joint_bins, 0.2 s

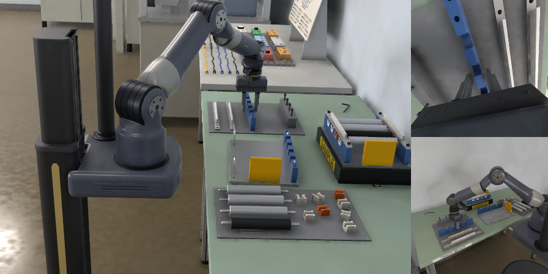R joints -53 63 50 0 67 143, 426 486 34, 0 0 -100, -100 1 0, 34. Torso joints 523. Base. Camera 181 -1448 756, 4 92 -40, 100 -3 4

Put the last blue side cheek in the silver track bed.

128 127 130 129 126 126 0 128 128 128 128
